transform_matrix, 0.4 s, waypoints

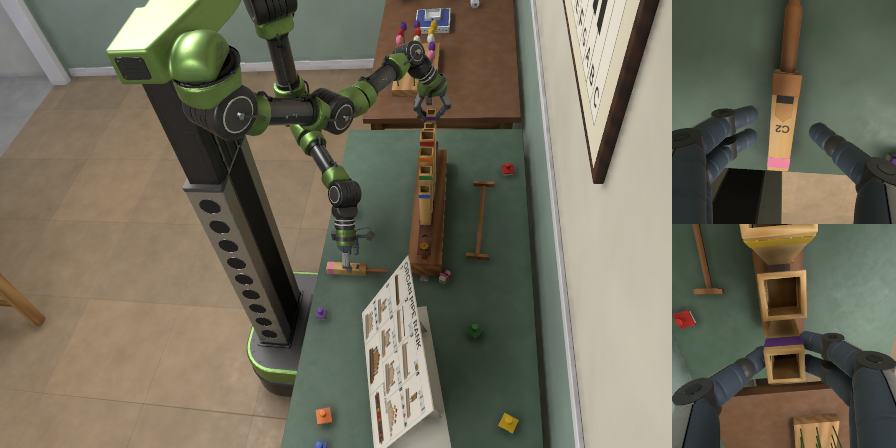R 485 329 278, -3 0 -100, -100 -2 3, 24, tips 0 -20 144, 12 21 146, -12 21 145. L 257 -99 67, 0 0 -100, -1 -100 0, 46, tips 0 32 145, 12 -31 146, -12 -31 147. Base. Camera 583 -1117 1481, -21 62 -76, 98 16 -14
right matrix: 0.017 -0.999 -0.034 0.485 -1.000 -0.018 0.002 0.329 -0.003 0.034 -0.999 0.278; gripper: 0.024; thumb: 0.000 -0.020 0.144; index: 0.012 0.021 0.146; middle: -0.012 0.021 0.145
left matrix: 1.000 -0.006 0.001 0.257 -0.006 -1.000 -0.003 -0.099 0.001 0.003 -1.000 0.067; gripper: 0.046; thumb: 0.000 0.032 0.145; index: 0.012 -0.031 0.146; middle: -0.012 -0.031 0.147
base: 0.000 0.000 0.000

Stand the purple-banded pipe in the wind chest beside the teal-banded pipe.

right matrix: 0.018 -0.999 -0.033 0.485 -1.000 -0.018 0.003 0.329 -0.003 0.033 -0.999 0.261; gripper: 0.009; thumb: 0.000 0.007 0.132; index: 0.012 -0.003 0.136; middle: -0.012 -0.004 0.135
left matrix: 1.000 -0.006 0.001 0.257 -0.006 -1.000 -0.003 -0.100 0.001 0.003 -1.000 0.067; gripper: 0.045; index: 0.012 -0.030 0.146
